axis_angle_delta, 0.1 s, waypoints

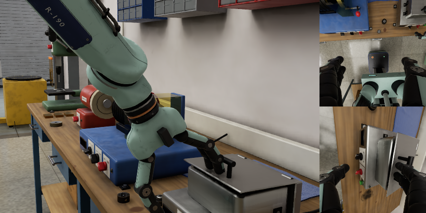R 669 -260 157, 51 0 -86, 86 0 51, 126, tips 0 -76 176, 15 72 179, -15 72 179. L 520 108 455, 0 0 -100, 0 -100 0, 152, tips 0 92 177, 15 -91 178, -15 -91 178. Camera 326 -809 433, 45 88 -18, 89 -45 1

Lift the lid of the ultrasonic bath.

right position: 0.7 0.0 1.5; rotation: 0.15 -0.92 0.36 0.2; gripper: 12.7; thumb: 0.0 0.0 0.0; index: 0.0 0.2 -0.1; middle: 0.0 0.2 -0.1
left position: 0.1 0.0 0.0
